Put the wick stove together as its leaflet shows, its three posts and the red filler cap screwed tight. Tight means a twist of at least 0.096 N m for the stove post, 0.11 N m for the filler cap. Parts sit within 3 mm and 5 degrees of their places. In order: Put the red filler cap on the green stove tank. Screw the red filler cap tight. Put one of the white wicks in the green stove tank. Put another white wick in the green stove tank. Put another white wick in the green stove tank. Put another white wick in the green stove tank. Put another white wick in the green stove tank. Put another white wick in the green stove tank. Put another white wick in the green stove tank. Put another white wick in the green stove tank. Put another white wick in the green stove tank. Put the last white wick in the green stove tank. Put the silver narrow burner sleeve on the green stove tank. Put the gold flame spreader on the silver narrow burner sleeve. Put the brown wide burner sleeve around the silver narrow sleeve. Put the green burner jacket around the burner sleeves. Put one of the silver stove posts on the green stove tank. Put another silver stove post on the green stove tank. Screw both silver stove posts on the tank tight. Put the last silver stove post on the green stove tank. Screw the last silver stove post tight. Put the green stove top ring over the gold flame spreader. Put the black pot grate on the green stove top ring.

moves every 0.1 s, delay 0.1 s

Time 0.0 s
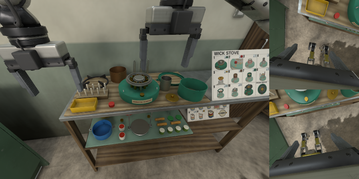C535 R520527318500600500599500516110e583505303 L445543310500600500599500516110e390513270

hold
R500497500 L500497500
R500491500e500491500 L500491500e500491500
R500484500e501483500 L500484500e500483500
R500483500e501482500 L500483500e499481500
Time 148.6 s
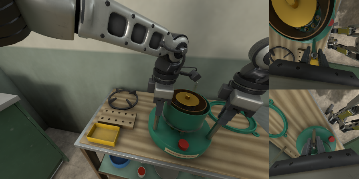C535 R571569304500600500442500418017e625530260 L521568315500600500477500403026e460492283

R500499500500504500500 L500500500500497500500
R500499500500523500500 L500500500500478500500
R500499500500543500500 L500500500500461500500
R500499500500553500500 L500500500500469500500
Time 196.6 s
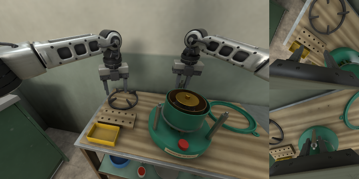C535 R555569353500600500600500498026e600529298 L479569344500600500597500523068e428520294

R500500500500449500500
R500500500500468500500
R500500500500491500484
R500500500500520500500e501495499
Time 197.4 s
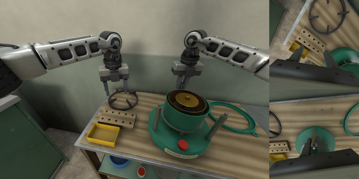C535 R555570353500600500597500475017e600529298 L479570344500600500597500523068e427521294

R500500500500555500500
R500500500500555500500
R500500500500555500500
R500500500500555500500
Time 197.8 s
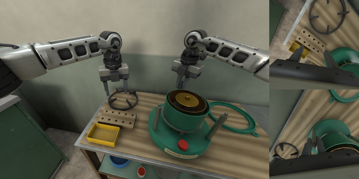C535 R555570353500600500548500412017e600529298 L479570344500600500597500523068e427521294

R500500500500555500500
R500500500500556500500
R500500500500556500500e500497500
R500500500500555500500
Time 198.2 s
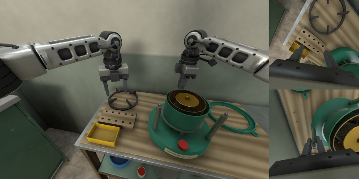C535 R555570353500600500468500405017e600529298 L479570344500600500597500523068e427521294

R500500500500555500500
R500500500500555500500
R500500500500555500500
R500500500500555500500
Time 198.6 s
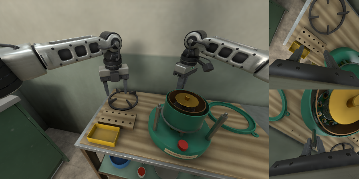C535 R555570353500600500409500458017e600529298 L479570344500600500597500523068e427521294

R500500500500555500500
R500500500500555500500e500497500
R500500500500555500500
R500500500500555500500
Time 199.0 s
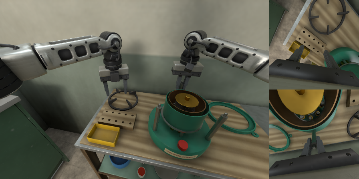C535 R555571353500600500407500538017e600529298 L479571344500600500597500523068e427521294

R500500500500555500500
R500500500500555500500
R500500500500555500500
R500500500500555500500
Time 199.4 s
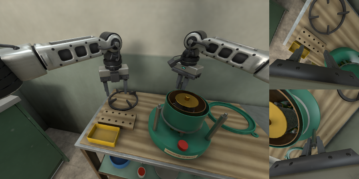C535 R555571353500600500464500593017e600529298 L479571344500600500597500523068e427521294

R500500500500555500500e499496501
R500500500500555500500
R500500500500552500500
R500500500500533500500
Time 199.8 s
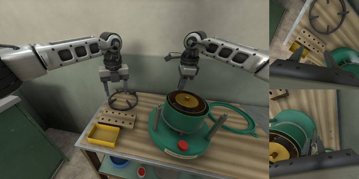C535 R555571353500600500542500591017e600529298 L479571344500600500597500523068e427521294

R500500500500508500514
R500500500500479500509
R500500500500457500500
R500500500500448500500
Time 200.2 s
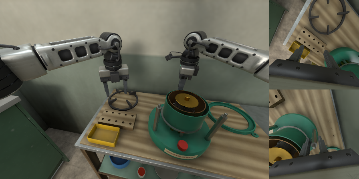C535 R555571353500600500521500598026e600529298 L479571344500600500597500523068e427521294

R500500500500447500500
R500500500500446500500
R500500500500450500500
R500500500500468500500
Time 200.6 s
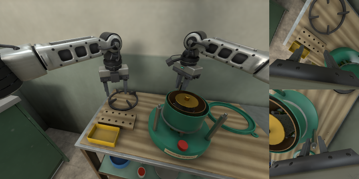C535 R555571353500600500447500585026e600530298 L479571344500600500597500523068e427521294

hold
hold
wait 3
R500501501
hold
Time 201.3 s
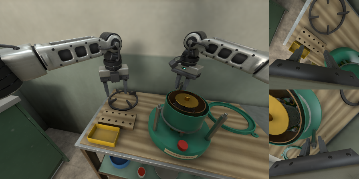C535 R555571353500600500438500579026e600530298 L479571344500600500597500523068e427521294

R500501500
hold
hold
R500500500500478500500
R500500500500455500500e500497500
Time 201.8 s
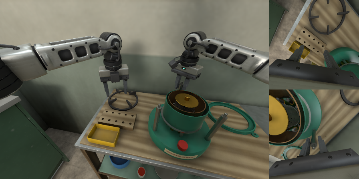C535 R555571353500600500436500577026e600530298 L479571344500600500597500523068e427521294

R500500500500446500500
R500500500500446500500
R500500500500446500500
R500500500500446501500
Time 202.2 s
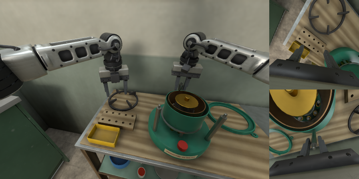C535 R555572353500600500400500509026e600530298 L479571344500600500597500523068e427521294

R500500500500447501500
R501500500500447500500
R500500500500446500500
R499500500500446500500
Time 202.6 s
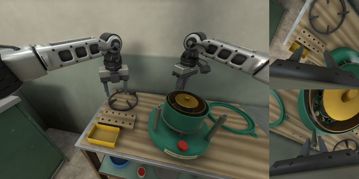C535 R556572353500600499424500435026e600531298 L479571344500600500597500523068e427521294

R500500500500446500500
R500500500500446500500
R500500500500446501500e500497500
R500500500500450501500
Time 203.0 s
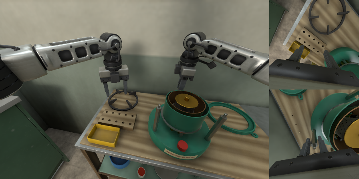C535 R555572353500600499494499400026e600530298 L479571344500600500597500523068e427521294

R501499500501468500500
R500500500500492500483
R500500500500520500500
R500500500500542500500
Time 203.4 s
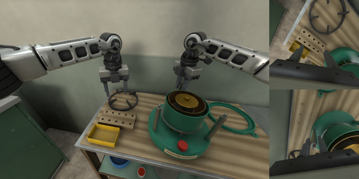C535 R555571353500600500526500404017e600530298 L479571344500600500597500523068e427521294

R500500500500552500500
R500500500500554500500
R500500500500554500500
R500500501500554500500
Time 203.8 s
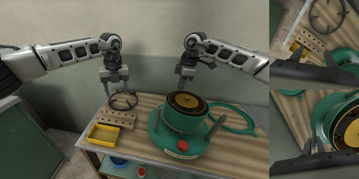C535 R556571353500600500453500412017e600531298 L479571344500600500597500523068e427521294

R500500501500554500500e500497499
R500500501500554500500
R500500501499555500500
R500500501500554500500
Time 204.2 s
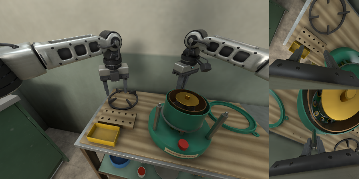C535 R555569353500600500404500472017e600528298 L479569344500600500597500523068e428520294

R500500501500554500500
R500500501500554500500
R500500501500554500500
R500500501500554500500
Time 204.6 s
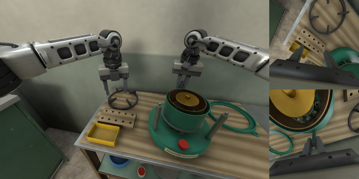C535 R555569353500600500413500550017e600528298 L479569344500600500597500523068e428520294

R500500501500555500500e501497499
R501500501500555500500
R500500500500555500500
R499500500500555500500
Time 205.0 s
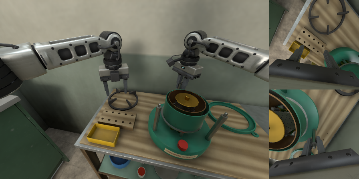C535 R556571353500600500475500597017e600529298 L479570344500600500597500523068e427521294

R500500500500555500500
R500500500500551501500
R500500500500532501500
R500500500500513500514
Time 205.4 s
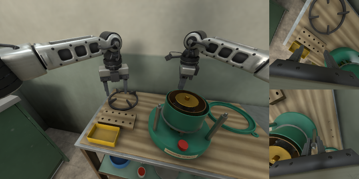C535 R555571353500600500547500588018e600529298 L479570344500600500597500523068e427521294

R500500500500503500508
hold
hold
hold
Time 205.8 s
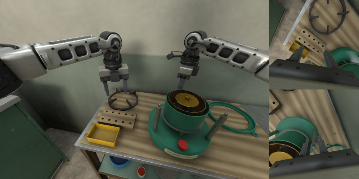C535 R555571353500600500551500586026e600529298 L479570344500600500597500523068e427521294

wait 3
R500488500
R500475500
R500465500
R502465500500497500500e495477501
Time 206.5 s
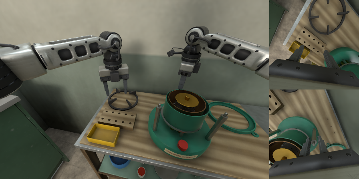C535 R555564353499600500551500586026e599526299 L479570344500600500597500523068e427521294

R511477500500487500500e501481497
R521494499500476499500e509495492
R531514498500465500500e517507487
R537526497500457500536
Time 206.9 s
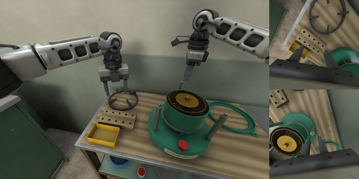C535 R562557353500600500528500596026e603523295 L479570344500600500597500523068e427521294

R539532497500455500500
R538534497500456500500
R537536497500457500500
R536537497500457500500
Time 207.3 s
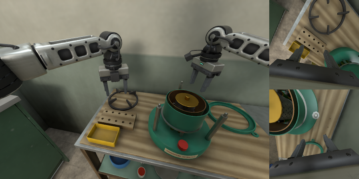C535 R578570351499600499464500593062e611529287 L479570344500600500597500523068e427521294

R535537497501458500500
R535537497501458500500
R535537497500459499500
R532536498500462500500
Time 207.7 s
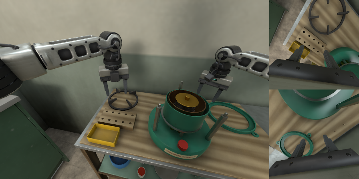C535 R593587350500600500416500554062e616534281 L479570344500600500597500523068e427521294

R525528498500470500500
R517519499501480500500
R509509500501490500500
R503503500
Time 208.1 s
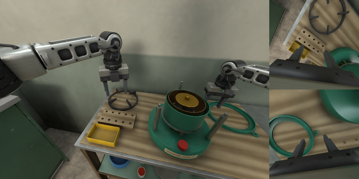C535 R603597349500600500402500519062e617536279 L479570344500600500597500523068e427521294

hold
hold
hold
R498513498
R497526497e499503502
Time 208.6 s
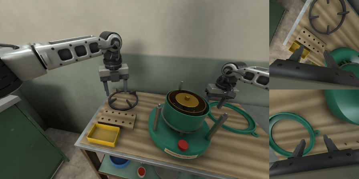C535 R603598349500600500402500518062e617537279 L479570344500600500597500523068e427521294

R498529498500499499500
R499522500
R499515500500500500500
R500508500
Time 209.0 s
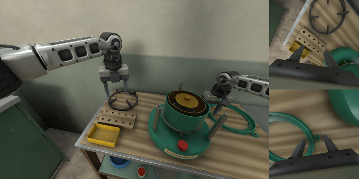C535 R602610348501600500401501517062e616539280 L479571344500600500597500523068e427521294

R500504500
hold
hold
R501502500500500500460
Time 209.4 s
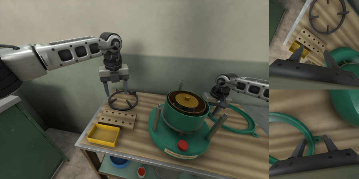C535 R602611349500600500402500517062e616539280 L479571344500600500597500523068e427521294

R501502500500500500460
R500502500500500500460
R500502500500500500490
R500502500500500500490
R500502500500500500490
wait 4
R500496500
R500488500
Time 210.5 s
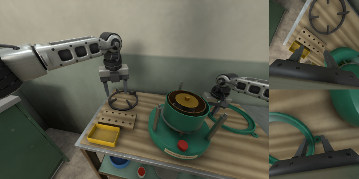C535 R602610348500600500402500517046e616539280 L479571344500600500597500523068e427521294

R499479500500499500500
R498474498500497499500
R497467496500493499500
R496462494500489499500
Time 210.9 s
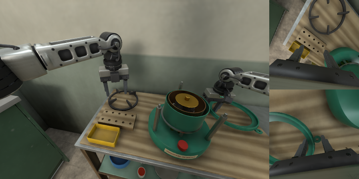C535 R601600347499600500401499512046e618536277 L479571344500600500597500523068e427521294

R494462492500485499500
R492465490500483499500
R491469489499482499500
R492473489499481499500
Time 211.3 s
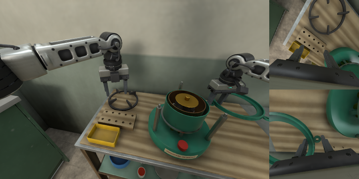C535 R598585343500600500401500488046e619533275 L479571344500600500597500523068e427521294

R492477490500481500500
R492479489500481500500
R492481489500482499500
R491482490500482499500
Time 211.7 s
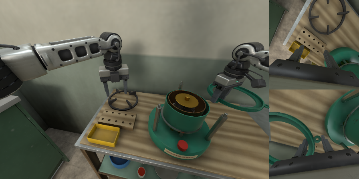C535 R595576339500600500408500460046e621532272 L479571344500600500597500523068e427521294

R491484489500481499500
R492484489500481499500
R492485489500482499500
R492486489500482500500
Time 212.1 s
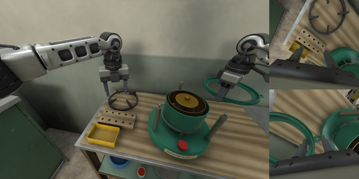C535 R591569334500600499423500436046e621531271 L479571344500600500597500523068e427521294

R492487490500482500500
R492487490500481499500
R491487490501481499500
R491488489501482500500
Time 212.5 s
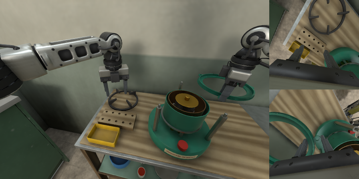C535 R587564330500600499445499417046e621530270 L479571344500600500597500523068e427521294

R492489489501482500500
R492489489500481499500
R491489489500481499500
R491490489501482500500
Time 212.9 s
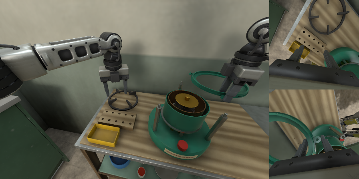C535 R584559325500600499470499405046e622530270 L479571344500600500597500523068e427521294

R492491490501482500500
R492491490501482500500e500495497
R492492490501481500500
R492492489501482500500
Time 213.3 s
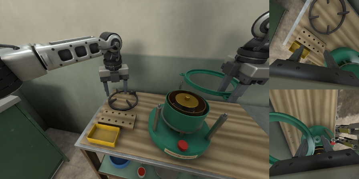C535 R580556320500600500498500400046e622528269 L479571344500600500597500523068e427521294

R492493489501482500500
R491492489501482500500
R491493489501481500500
R492494490500481500500
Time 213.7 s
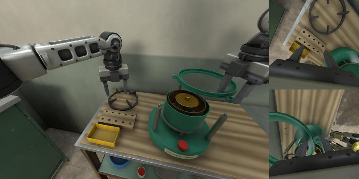C535 R576553315500600500526500403046e622527268 L479570344500600500597500523068e427521294

R492495490500482500500
R491495490501482500500
R491496489501482501500
R492497489501482501500
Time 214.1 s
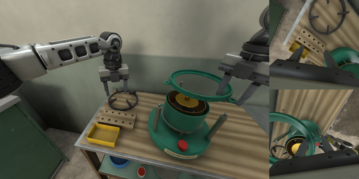C535 R573551311501600500552499415046e622527269 L479571344500600500597500523068e427521294

R492500489501482500500
R492502490501482500500
R493505492500486501500
R496507495500491501500
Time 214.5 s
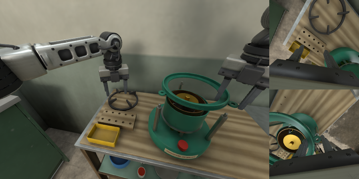C535 R570552307501600500572499431046e622527268 L479571344500600500597500523068e427521294

R498505498
R499501499501499501500
hold
hold
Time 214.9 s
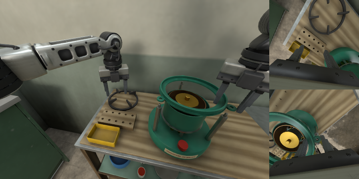C535 R569554306500600500574500433046e622528268 L479571344500600500597500523068e427521294

hold
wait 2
R500508501
R501516502
R501517501
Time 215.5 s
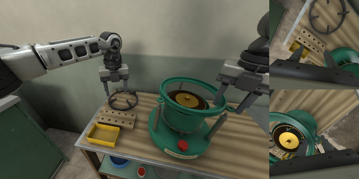C535 R569557306501600500574500433046e623529267 L479571344500600500597500523068e427521294

R500512500
R500510500
R500509500
R500505500
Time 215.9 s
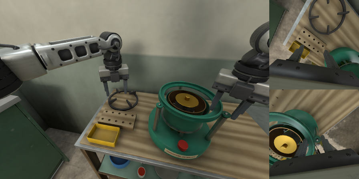C535 R569562306500600500574500433046e624530265 L479571344500600500597500523068e427521294

hold
hold
R500500500500500500514
R500500500500500500507
hold
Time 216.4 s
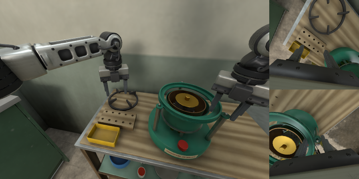C535 R569563306500600500574500433059e624530265 L479571344500600500597500523068e427521294

hold
R500496500 L500496500
R500488500 L500488500
R499482500 L500478500
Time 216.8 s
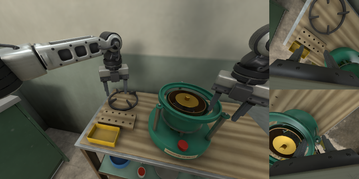C535 R569562306500600500574500433053e623530265 L479569344500600500597500523068e428520294

R499483500 L500471500
R500488500 L500472500
L500479500
L501488499
